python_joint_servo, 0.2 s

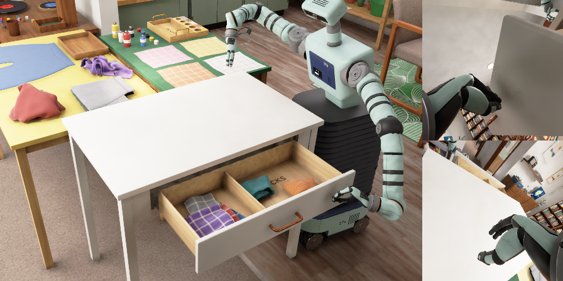R joints 79 99 -46 119 133 -70 8, 482 -252 973, 0 0 -100, 60 80 0, 40, tips 13 13 105, 18 66 105, 4 65 105. L joints 53 81 -119 50 36 127 -8, 457 570 766, 74 -49 -47, -40 25 -88, 0, tips 12 -33 104, 18 -40 105, 3 -41 105. Torso joints 132. Base. Camera 1420 1540 1853, -36 -76 -55, -91 41 2
right.servo_j([1.380, 1.724, -0.804, 2.075, 2.328, -1.215, 0.146])
right.gripper.move(0.040)
right.move_thumb(0.013, 0.013, 0.105)
right.move_index(0.018, 0.066, 0.105)
right.move_middle(0.004, 0.065, 0.105)
left.servo_j([0.918, 1.421, -2.075, 0.865, 0.631, 2.212, -0.142])
left.gripper.move(0.000)
left.move_thumb(0.012, -0.033, 0.104)
left.move_index(0.018, -0.040, 0.105)
left.move_middle(0.003, -0.041, 0.105)
torso.move(0.132)
base.move(0.000, 0.000, 0.000)

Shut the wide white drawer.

right.move_index(0.017, 0.066, 0.105)
left.servo_j([0.921, 1.424, -2.076, 0.874, 0.632, 2.206, -0.143])
left.move_thumb(0.013, -0.038, 0.103)
left.move_index(0.019, -0.040, 0.105)
